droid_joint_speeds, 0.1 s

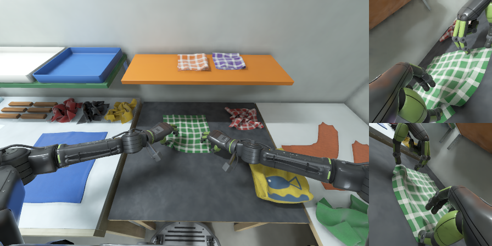R joints 52 53 -90 107 1 -17 63, 472 -101 27, 30 28 -91, 65 64 41, 40, tips 15 20 125, 24 74 125, 6 74 125, -10 40 66, -21 39 60. L joints 56 47 -89 108 11 -29 59, 493 71 49, 29 -23 -93, -72 59 -37, 40, tips 15 -19 124, 24 -74 125, 6 -74 125, -10 -40 66, -21 -39 60. Torso joints 465. Base. Camera 100 2 611, 66 1 -75, 2 -100 0

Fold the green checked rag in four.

[0.00, 0.00, 0.00, 0.00, 0.00, 0.00, 0.00, 0.51, 0.000, 0.000, 0.000, 0.000, 0.000, 0.000, 0.000, 0.000, 0.000, 0.000, 0.000, 0.000, 0.000, 0.000, 0.000, -0.04, -0.07, 0.02, -0.08, -0.04, 0.01, 0.00, 0.59, 0.000, 0.000, 0.000, 0.000, 0.000, 0.000, 0.000, 0.000, 0.000, 0.000, 0.000, 0.000, 0.000, 0.000, 0.000, 0.000, 0.000, 0.000, 0.00]
